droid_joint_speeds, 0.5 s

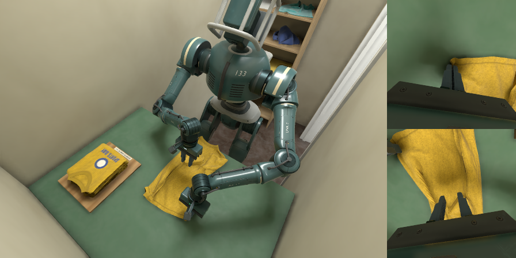R joints 51 4 -57 97 42 -115 68, 424 19 880, 11 0 -99, 0 -100 0, 29. L joints 68 29 -82 74 66 -71 47, 577 152 798, 21 -6 -98, -1 -100 6, 2. Torso joints 376. Base. Camera 824 320 1633, -56 -38 -73, -59 81 3

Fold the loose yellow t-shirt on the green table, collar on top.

[0.08, 0.00, -0.41, 0.27, 0.33, 0.08, 0.59, 0.74, 0.00, 0.00, 0.00, 0.00, 0.00, 0.00, 0.00, 1.00, 0.001, 0.000, 0.000, 0.000]
